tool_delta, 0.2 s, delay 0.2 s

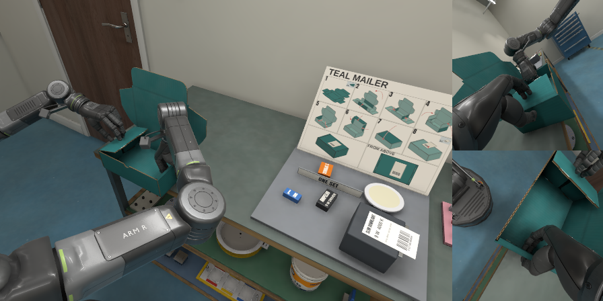R -143 619 600, 39 88 -26, -74 47 49, 12, tips 15 35 122, 23 61 124, 7 63 124, -10 42 56, -22 41 51. L -355 555 713, 49 85 -19, -79 52 32, 36, tips 15 -22 124, 24 -75 126, 6 -71 125, -10 -40 66, -21 -39 59. Base. Camera 1441, 2 65 76, 100 -3 0

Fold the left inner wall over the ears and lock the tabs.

R500503508504501500488t501511498i499494498m499494498r500500500l500500500 L495506525459503508499t500500500i500502499m500500500r500500500l500500500 B500500500
